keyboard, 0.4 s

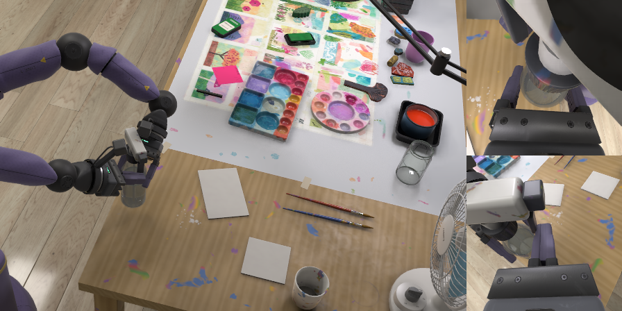R -64 1010 831, 80 43 41, 46 0 -89, 0. L -80 1059 873, -29 52 -80, -94 1 34, 55. Camera 1180, 10 74 67, 99 -13 0

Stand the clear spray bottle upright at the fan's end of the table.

R> d2 s24 L> d2 s30 x10
